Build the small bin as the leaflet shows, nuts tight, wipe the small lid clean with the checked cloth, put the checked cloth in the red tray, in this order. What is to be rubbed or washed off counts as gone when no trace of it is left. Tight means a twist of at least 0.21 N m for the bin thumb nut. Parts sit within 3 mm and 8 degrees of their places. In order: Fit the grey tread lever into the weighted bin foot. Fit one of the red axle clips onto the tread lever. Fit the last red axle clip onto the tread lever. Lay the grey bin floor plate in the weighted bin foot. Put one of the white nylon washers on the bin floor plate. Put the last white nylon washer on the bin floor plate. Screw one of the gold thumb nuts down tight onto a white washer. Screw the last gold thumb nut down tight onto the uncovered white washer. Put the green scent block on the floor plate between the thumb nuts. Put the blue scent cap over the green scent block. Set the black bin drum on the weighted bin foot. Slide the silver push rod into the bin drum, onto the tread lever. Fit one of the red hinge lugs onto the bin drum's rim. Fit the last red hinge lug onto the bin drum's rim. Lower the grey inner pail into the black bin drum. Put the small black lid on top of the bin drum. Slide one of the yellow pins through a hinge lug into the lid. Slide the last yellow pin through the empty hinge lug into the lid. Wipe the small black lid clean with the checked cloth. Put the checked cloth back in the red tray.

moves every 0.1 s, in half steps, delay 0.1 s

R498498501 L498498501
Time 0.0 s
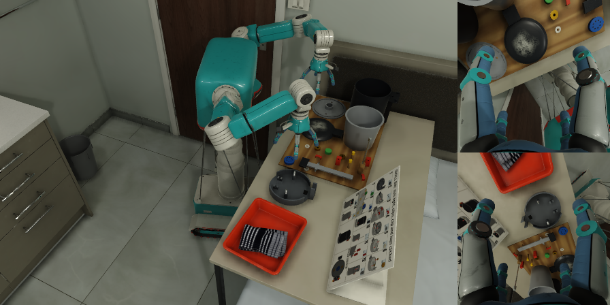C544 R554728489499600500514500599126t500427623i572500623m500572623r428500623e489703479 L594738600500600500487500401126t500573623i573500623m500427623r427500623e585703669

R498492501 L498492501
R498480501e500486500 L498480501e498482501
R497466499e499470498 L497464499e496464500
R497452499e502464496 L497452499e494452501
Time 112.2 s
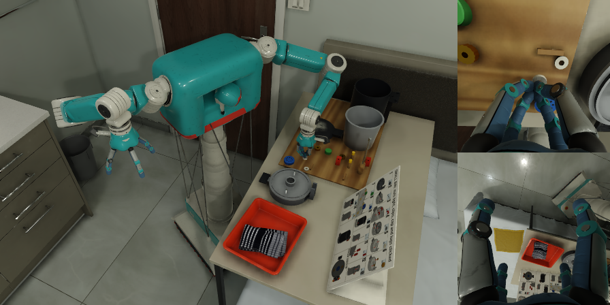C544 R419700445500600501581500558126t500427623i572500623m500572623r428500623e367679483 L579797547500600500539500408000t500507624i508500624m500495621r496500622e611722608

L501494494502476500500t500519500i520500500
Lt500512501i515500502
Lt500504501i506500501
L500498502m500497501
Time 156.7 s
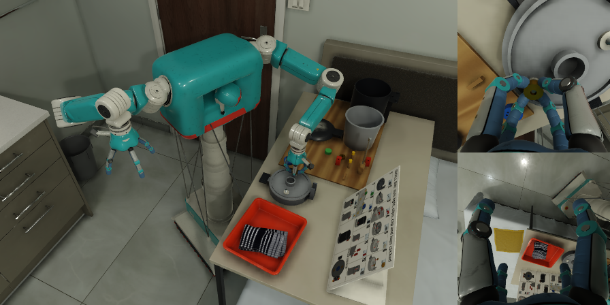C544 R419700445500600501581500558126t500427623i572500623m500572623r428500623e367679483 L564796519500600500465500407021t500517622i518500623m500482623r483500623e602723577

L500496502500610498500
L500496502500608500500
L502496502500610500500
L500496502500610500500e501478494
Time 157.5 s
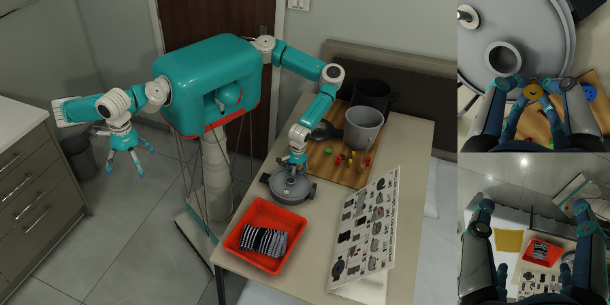C544 R419700445500600501581500558126t500427623i572500623m500572623r428500623e367679483 L564796519501600500409501542021t500517622i518500623m500482623r483500623e602715574

L500496502500610500500
L500496502500610500500
L500496502500610500500
L500496502500610500500
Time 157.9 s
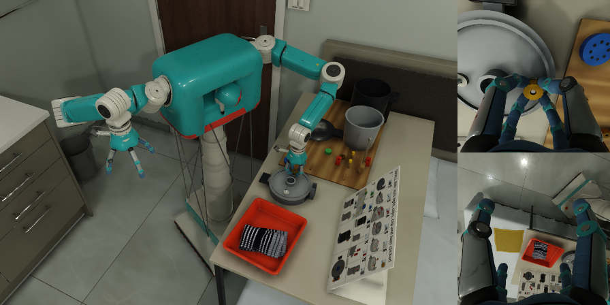C544 R419700445500600501581500558126t500427623i572500623m500572623r428500623e367679483 L564796519501600500469500595021t500517622i518500623m500482623r483500623e601713573

L500496502500602500500t500489495i483500492m499517492r518500491
L500496502500564500500t500496499i494500498m500506498r506500498
Lt500501500i501500500m500499500r499500500
Lt500502500i502500500m500498500r498500500
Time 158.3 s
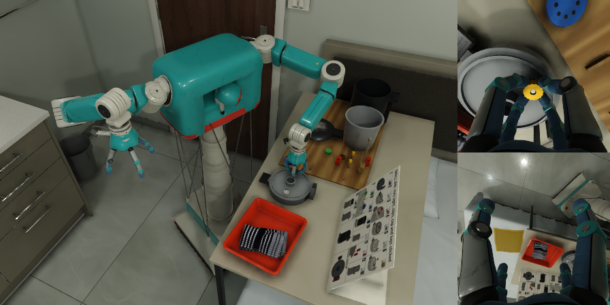C544 R419700445500600501581500558126t500427623i572500623m500572623r428500623e367679483 L564796519500600500536500593022t500517623i518500623m500482623r483500624e601711572

Lt500503499i503500499m500497499r497500499
Lt500504499i503500499m500497499r497500499
Lt500503500
Li502500500r496500500
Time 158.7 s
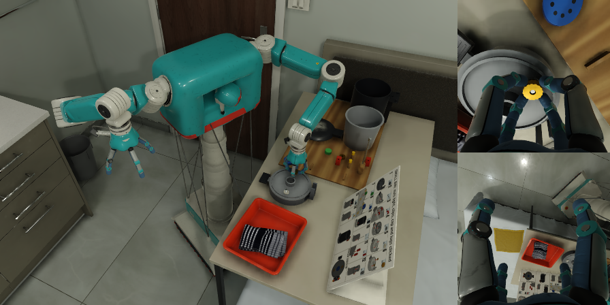C544 R419700445500600501581500558126t500427623i572500623m500572623r428500623e367679483 L565796519501600500537500593029t500520622i521500623m500478623r480500623e601711572

L498498500500494500500
L498498500500456500500t500501500r498500500
L498498500500414500500
L500498502500394500500e500506502
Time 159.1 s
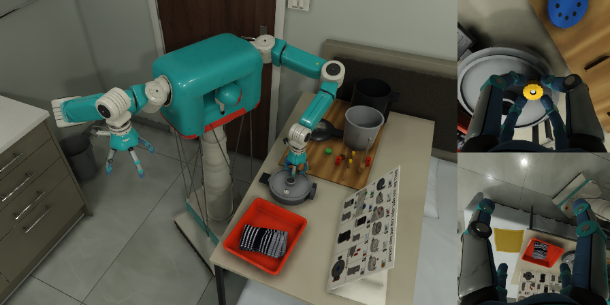C544 R419700445500600501581500558126t500427623i572500623m500572623r428500623e367679483 L564796519501600500524500597032t500522623i523500623m500477623r476500623e601711572

L500496500500390500500
L500496500500390500500
L498498502500390500500t500501501i501500501m500499501
L498498502500390500500
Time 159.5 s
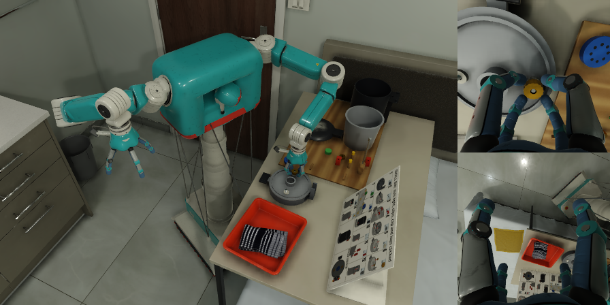C544 R419700445500600501581500558126t500427623i572500623m500572623r428500623e367679483 L564796519500600501447500585033t500523623i523500623m500477623r476500623e601713573

L500496500500390500500
L500498500500390500500
L500498502500390500500
L498496502500392498500
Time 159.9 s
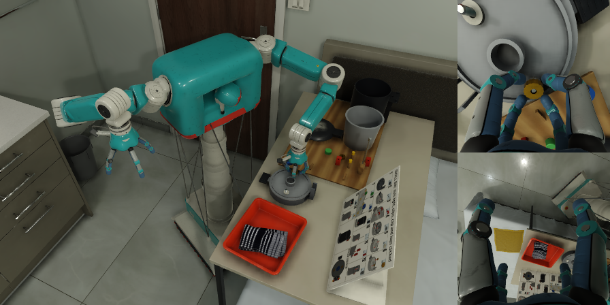C544 R419700445500600501581500558126t500427623i572500623m500572623r428500623e367679483 L564796519500600501402500518035t500524623i524500623m500476623r476500623e602716575

L498498502500390498500
L498498500498390500500
L500498500500390500500
L500496500500390500500
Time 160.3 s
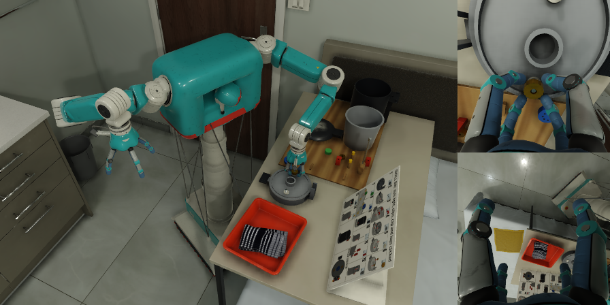C544 R419700445500600501581500558126t500427623i572500623m500572623r428500623e367679483 L564796519501600500420501440035t500524623i524500624m500476624r476500623e602720576

L498498502500390500500
L498498502500390500500e501512506
L500498500500390500500
L500496500500392500500
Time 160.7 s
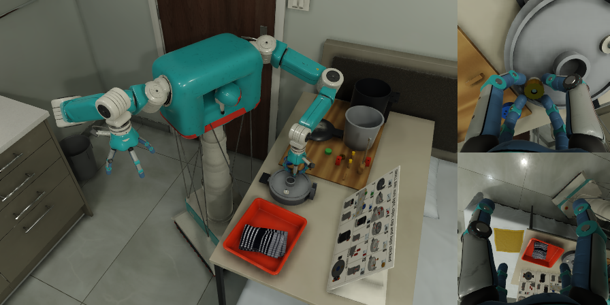C544 R419700445500600501581500558126t500427623i572500623m500572623r428500623e367679483 L564796519500600500489500401035t500524623i524500624m500476624r476500623e602723577

L500498502500390500500
L498498502500390500500
L498498500500390500500
L498498500500390500500
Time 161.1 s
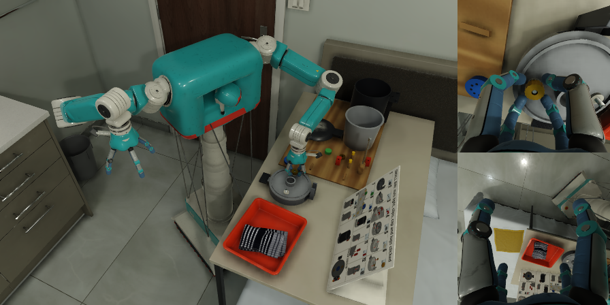C544 R419700445500600501581500558126t500427623i572500623m500572623r428500623e367679483 L565796519500600500566500424035t500524623i524500624m500476624r476500623e601727579

L500498500500390500500
L500496502500392500500
L500496502500390500500
L498498500500390500500
